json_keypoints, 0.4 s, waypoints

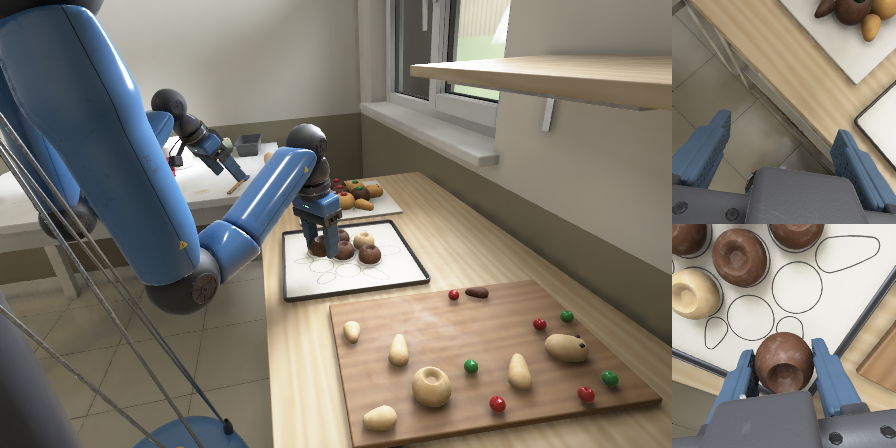R 442 -128 80, 9 1 -100, 6 -100 -1, 50. L 438 251 173, 52 5 -85, 10 -100 0, 94. Base. Camera 12 -675 459, 59 68 -43, 74 -67 -6
{"right": {"points": [431.7, -129.2, 199.4, 439.9, -92.8, 80.1, 444.3, -163.0, 79.7]}, "left": {"points": [375.6, 245.4, 275.4, 443.6, 194.8, 173.1, 432.5, 308.2, 173.0]}, "base": [0.0, 0.0, 0.000]}

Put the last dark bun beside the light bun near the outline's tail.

{"right": {"points": [459.7, -90.4, 193.3, 458.8, -54.6, 73.5, 470.7, -123.6, 73.3]}, "left": {"points": [376.5, 245.8, 275.7, 443.8, 194.8, 173.2, 432.5, 308.2, 172.7]}, "base": [-0.2, 1.0, 0.000]}
